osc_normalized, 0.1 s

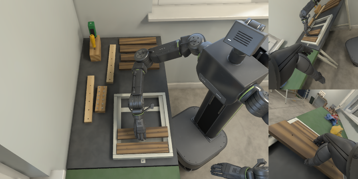R 505 -48 836, -12 6 -99, 49 87 -1, 54, tips 13 8 105, 18 74 106, 4 75 105, -10 75 102, -23 73 91. L 331 342 956, 0 0 -100, -50 87 0, 81, tips 13 10 103, 18 -89 104, 3 -90 105, -11 -90 102, -24 -88 86. Base. Camera 792 322 1993, -28 -46 -84, -85 53 0

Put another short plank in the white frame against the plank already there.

[0.019, -0.009, -0.009, -0.004, -0.005, 0.003, 0.02, 0.000, 0.000, 0.000, 0.000, 0.000, 0.000, 0.000, 0.000, 0.000, 0.000, 0.000, 0.000, 0.000, 0.000, 0.000, 0.000, 0.000, 0.000, 0.000, 0.000, 0.000, -1.00, 0.000, 0.000, 0.000, 0.000, 0.000, 0.000, 0.000, 0.000, 0.000, 0.000, 0.000, 0.000, 0.000, 0.000, 0.000, 0.000, 0.000, 0.000]
